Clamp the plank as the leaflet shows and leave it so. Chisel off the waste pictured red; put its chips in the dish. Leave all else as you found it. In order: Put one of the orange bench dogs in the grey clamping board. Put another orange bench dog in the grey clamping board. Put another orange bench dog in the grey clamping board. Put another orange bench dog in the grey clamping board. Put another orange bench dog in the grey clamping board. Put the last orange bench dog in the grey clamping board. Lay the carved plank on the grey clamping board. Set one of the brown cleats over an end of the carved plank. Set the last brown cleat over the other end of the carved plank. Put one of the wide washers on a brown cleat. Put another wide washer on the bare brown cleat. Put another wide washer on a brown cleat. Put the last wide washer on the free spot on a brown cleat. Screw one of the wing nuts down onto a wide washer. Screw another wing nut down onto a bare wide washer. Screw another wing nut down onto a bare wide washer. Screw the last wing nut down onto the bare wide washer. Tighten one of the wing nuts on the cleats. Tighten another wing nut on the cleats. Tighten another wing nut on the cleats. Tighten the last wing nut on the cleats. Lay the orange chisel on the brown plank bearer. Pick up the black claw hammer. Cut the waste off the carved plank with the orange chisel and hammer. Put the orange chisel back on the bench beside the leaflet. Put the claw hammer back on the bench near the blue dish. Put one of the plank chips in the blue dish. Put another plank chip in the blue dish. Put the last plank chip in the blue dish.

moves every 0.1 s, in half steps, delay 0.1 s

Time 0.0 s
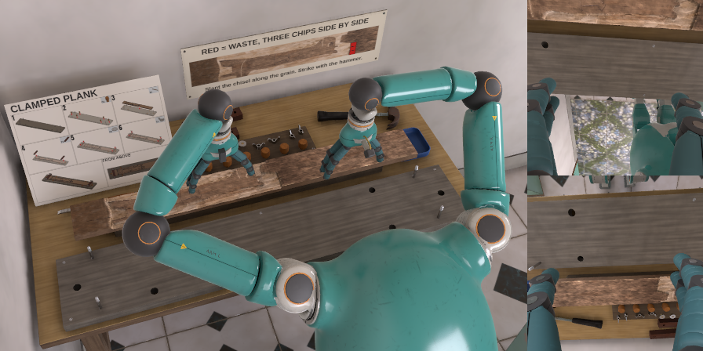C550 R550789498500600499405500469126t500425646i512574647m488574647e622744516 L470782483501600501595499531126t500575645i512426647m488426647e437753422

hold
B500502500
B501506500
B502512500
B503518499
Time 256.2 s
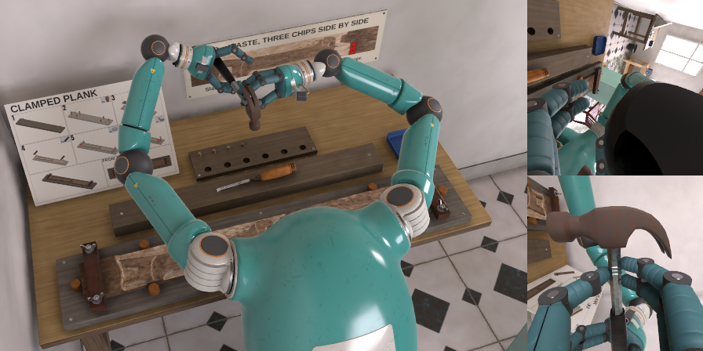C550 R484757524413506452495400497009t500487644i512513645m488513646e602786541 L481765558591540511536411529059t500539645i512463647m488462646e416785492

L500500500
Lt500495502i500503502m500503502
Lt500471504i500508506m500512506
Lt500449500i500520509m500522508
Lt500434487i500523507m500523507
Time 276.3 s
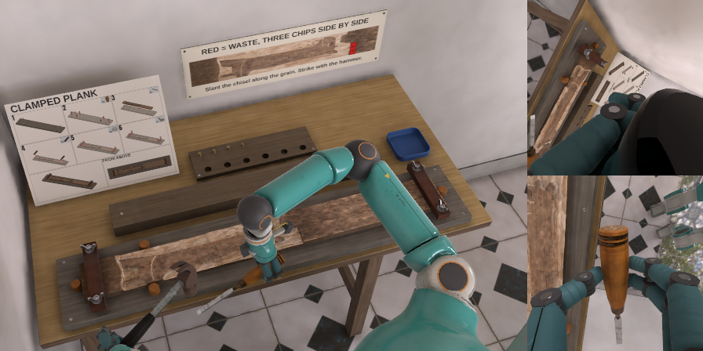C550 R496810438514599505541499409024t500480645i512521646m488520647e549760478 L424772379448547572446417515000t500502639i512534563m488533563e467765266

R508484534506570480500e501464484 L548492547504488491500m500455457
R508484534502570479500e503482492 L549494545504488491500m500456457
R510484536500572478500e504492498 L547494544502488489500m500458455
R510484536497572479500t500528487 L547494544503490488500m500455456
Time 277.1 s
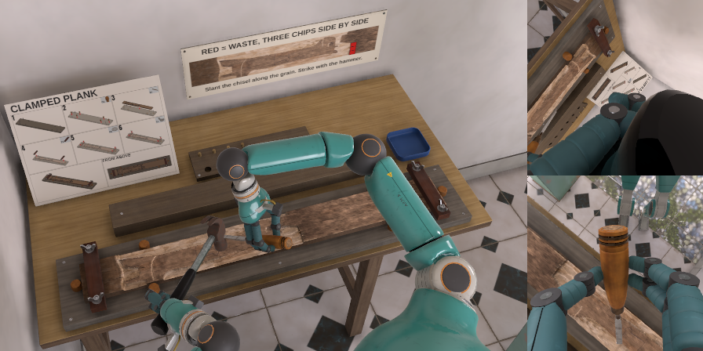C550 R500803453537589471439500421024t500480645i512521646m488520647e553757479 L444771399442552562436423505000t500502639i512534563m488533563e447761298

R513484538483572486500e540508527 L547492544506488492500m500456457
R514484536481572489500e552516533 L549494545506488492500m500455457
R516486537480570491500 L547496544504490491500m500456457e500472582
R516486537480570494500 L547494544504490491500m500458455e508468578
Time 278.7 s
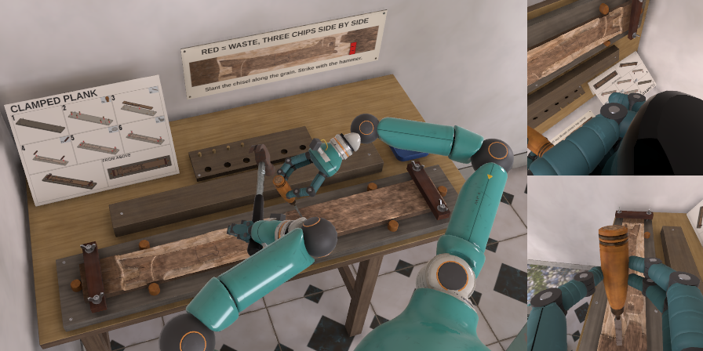C550 R510790481417543465462500592024t500480645i512521646m488520647e631768483 L482769435433560545427434480000t500502639i512534563m488533563e464741361

R503494507498520506500 L509496508m500457457
R501498503499506502500 Lm500455457
Lm500456457
Lm500455457
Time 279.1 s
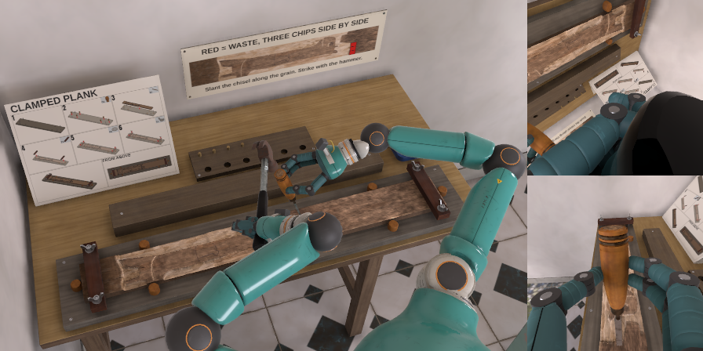C550 R510789483413540473470500595024t500480645i512521646m488520647e634768481 L483769437434560545427434480000t500502639i512534563m488533563e465741362

R501500498m500475489 L504498501m500456457
R501506498 L513504509m500458455
R501512498 L522514517m500455457
R504514498501500503500 L525522517m500457456
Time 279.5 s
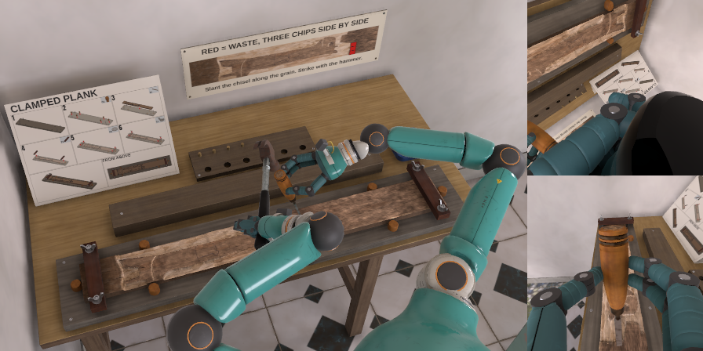C550 R510791482413540473470500595024t500480645i512521646m488520646e634768481 L486771439434560545427434480000t500502639i512534563m488533563e467741365

R504514498 L521526512m500455457
R502512497 L515526506507498497500m500457457
R501510498 L512522503m500455457
L506512502m500456457
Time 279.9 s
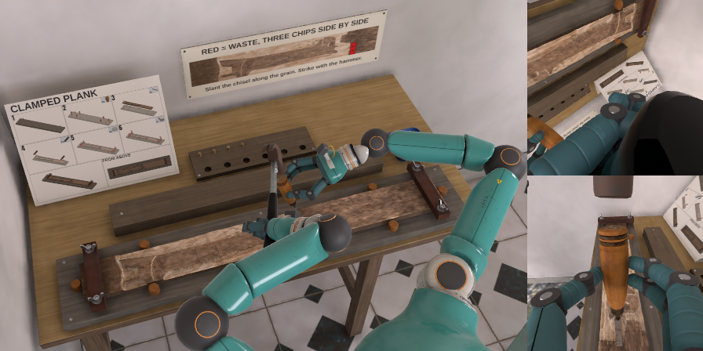C550 R510794482412539473470500595024t500480645i512521646m488520646e635769480 L489777441433560545427435479000t500502639i512534563m488533563e468744369

Lm500455457
R501500498 Lm500456457
Lm500458455
L503498499m500455457
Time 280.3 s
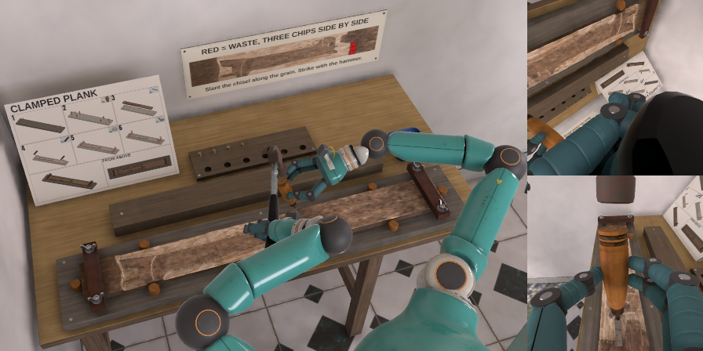C550 R510794482412539473470500595024t500480645i512521646m488520646e635769480 L489777441433560545427435479000t500502639i512534563m488533563e468744370

L504504501m500457457
L504510501m500455457
Lm500457457
L503500499m500455457
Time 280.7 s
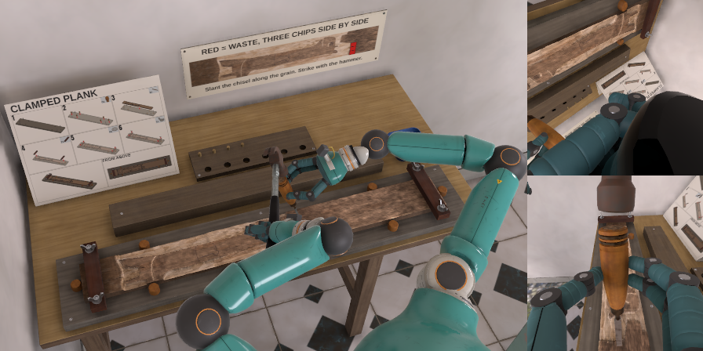C550 R510794482412539473470500595024t500480645i512521646m488520646e635769480 L490779441433560544427435479000t500502639i512534563m488533563e468745370

Lm500456457
Lm500455457
Lm500456457
Lm500458455
R500500500499498502500 L501496498504500498500m500455457
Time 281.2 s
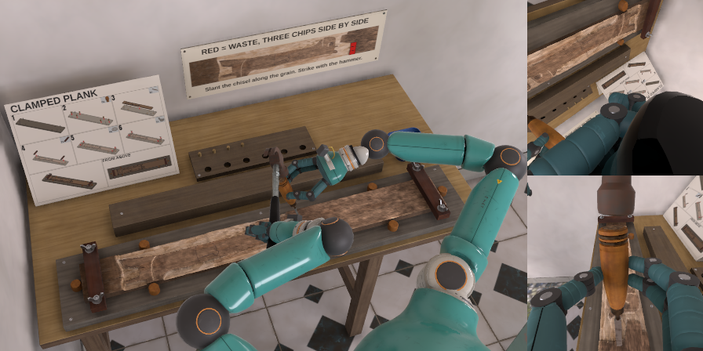C550 R510794482412539473470500595024t500480645i512521646m488520646e635769480 L490779441433560545427435479000t500502639i512534563m488533563e468745370

R502504501 Lm500457457
R502506501499498502500 Lm500455457
R500506500 Lm500456457
R501504498 L500498500m500455457
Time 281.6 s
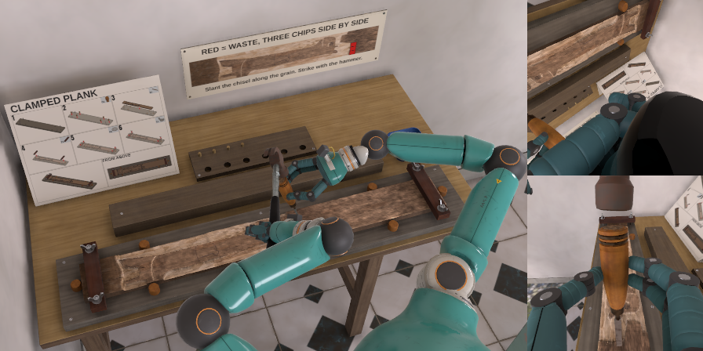C550 R510795482412538471469500595024t500480645i512521646m488520646e635769481 L490779441433560544427435479000t500502639i512534563m488533563e468745370

R501504498
R501504498 Lm500457457
R500504500 Lm500455457
R500504500 Lm500456457
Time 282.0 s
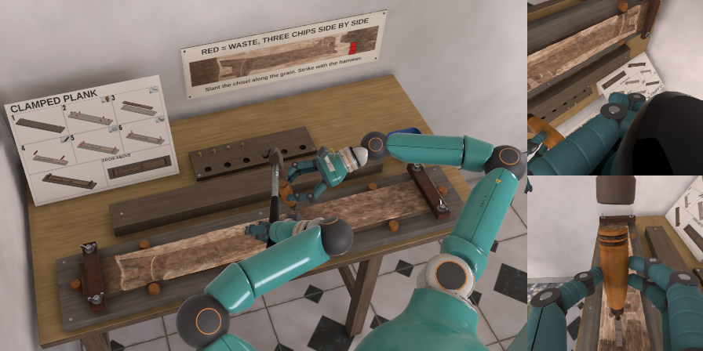C550 R511796482412538471469500595024t500480645i512521646m488520646e635769481 L490779441433560544427435479000t500502639i512534563m488533563e468745370

R500500500 L500500500500500500500m500455457
hold
Lm500457457
L501496498m500455457
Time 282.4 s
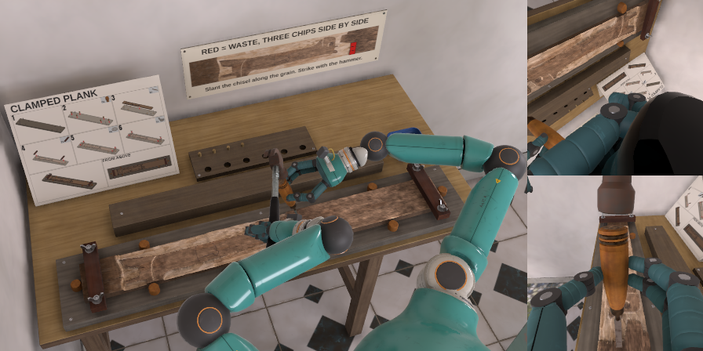C550 R510796482412538471469500595024t500480645i512521646m488520646e635769481 L490780441433560543428433481000t500502639i512534563m488533563e469745371

Lm500456457
Lm500455457
hold
L497486498509498497500m500457457
L489470495517496497500m500455457
L481452492524494497500m500456457
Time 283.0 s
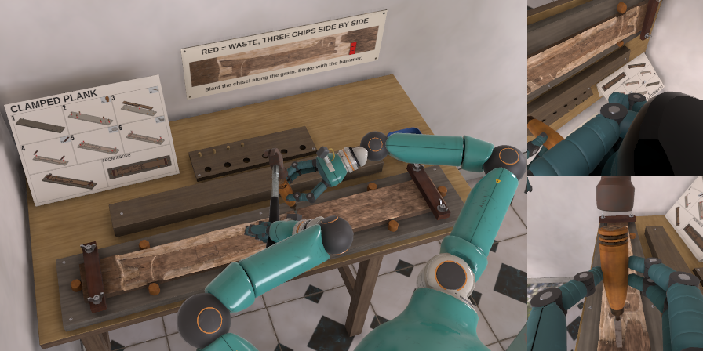C550 R511796482412538471469500595024t500480645i512521646m488520646e635769481 L489778441433560544428434479000t500502639i512534563m488533563e468744369

L473438489529494496500m500458455
L470428487534492496500m500455457
L470430487534492496500m500457457
L475440490529492496500m500455457
